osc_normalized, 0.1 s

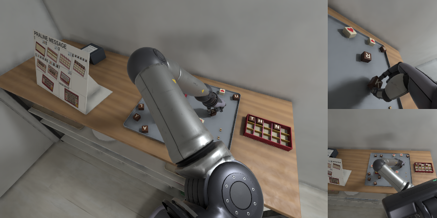R 247 -546 840, -1 -3 -100, -44 -90 3, 14, tips 12 20 104, 12 57 105, 6 37 59, -8 34 52. Base. Head -46 52. Camera 103 -57 1426, 43 -44 -78, -72 -70 0

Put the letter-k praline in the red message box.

[-0.007, 0.002, 0.067, -0.008, 0.011, 0.014, 1.00, 0.000, 0.000, 0.000, 0.000, 0.000, 0.000, 0.000, 0.000, 0.000, 0.000, 0.000, 0.000, 0.000, 0.000, 0.000, 0.000, 0.000]
